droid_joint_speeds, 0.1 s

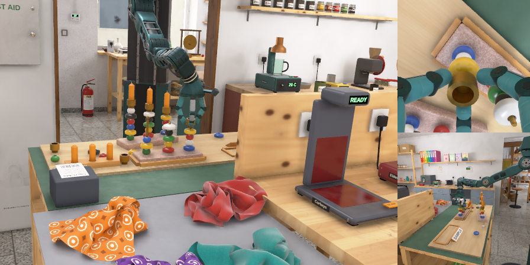R joints -26 57 39 40 -104 83, 549 301 155, 0 0 -100, 64 -77 0, 34, tips 0 -25 153, 22 13 153, -22 13 153. Torso joints 775. Base. Camera 2102 446 525, -96 -7 -26, -9 99 6

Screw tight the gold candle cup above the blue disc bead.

[-0.01, 0.19, -0.42, -0.08, -0.01, -0.39, 0.89, 0.000, 0.000, 0.000, -0.018, -0.010, -0.005, 0.000, 0.000, 0.000, 0.000, 0.000, 0.000, 0.00]
